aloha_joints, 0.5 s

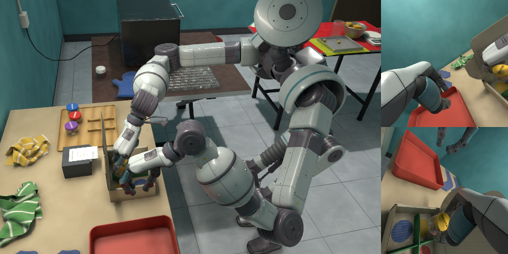R joints 114 17 -83 92 55 -65 19, 809 168 142, 24 -16 -96, 58 82 1, 34, tips 22 21 153, 21 96 154, 9 55 79. L joints 70 44 -6 114 42 -94 20, 761 392 246, 17 1 -99, -99 0 -17, 22, tips 22 -37 153, 30 -79 154, 6 -80 155. Torso joints 364. Base. Camera 803 1108 1047, -21 -76 -62, -97 22 5
[1.214, 0.774, -0.103, 1.983, 0.729, -1.644, 0.354, 0.18, 0.022, -0.037, 0.153, 0.030, -0.079, 0.154, 0.006, -0.080, 0.155, 1.996, 0.293, -1.448, 1.597, 0.960, -1.126, 0.327, 0.29, 0.022, 0.021, 0.153, 0.021, 0.096, 0.154, 0.009, 0.055, 0.079, 0.364, 0.000, 0.000, 0.000]

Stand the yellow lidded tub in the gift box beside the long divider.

[1.214, 0.774, -0.103, 1.984, 0.729, -1.644, 0.354, 0.18, 0.022, -0.038, 0.153, 0.030, -0.078, 0.155, 0.006, -0.080, 0.155, 1.954, 0.287, -1.459, 1.557, 0.971, -1.051, 0.225, 0.16, 0.022, 0.030, 0.152, 0.022, 0.086, 0.153, 0.009, 0.055, 0.079, 0.364, 0.000, 0.000, 0.000]
